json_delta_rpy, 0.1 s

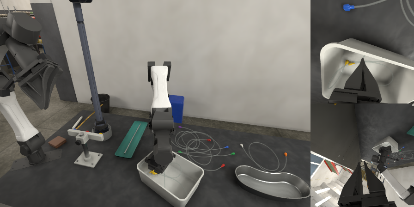R 282 -143 371, 64 39 -66, -76 38 -52, 11. L 347 215 36, 3 -4 -100, 82 58 0, 0. Camera 777 -7 602, -81 33 -49, 38 92 0

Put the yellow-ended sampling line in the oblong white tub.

{"left": {"position": {"x": 3.3, "y": 5.6, "z": -0.1}, "rotation": {"roll": 0.0, "pitch": -0.3, "yaw": -0.7}}}
